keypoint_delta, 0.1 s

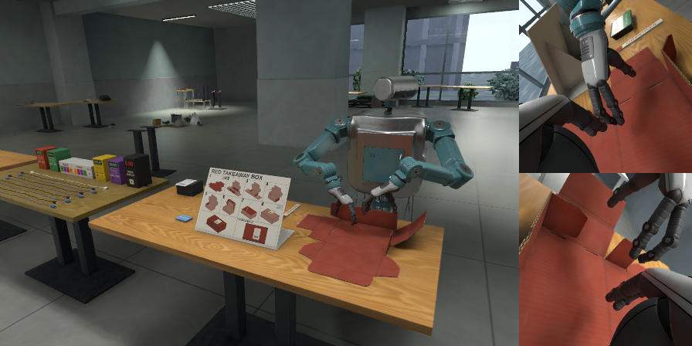R 360 639 1387, 1 100 -1, 52 -1 -85, 96, tips 15 -12 123, 21 106 124, 4 105 126. L 482 577 1304, 2 100 0, 99 -1 -17, 96, tips 15 16 120, 21 -101 126, 4 -107 124. Base. Camera 1451, -1 29 96, 100 3 0

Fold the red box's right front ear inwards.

R481471531518501502484499494t500500501i500500500m500500500 L489546505500500499500500499t500490503i500501500m500502501 B500500500
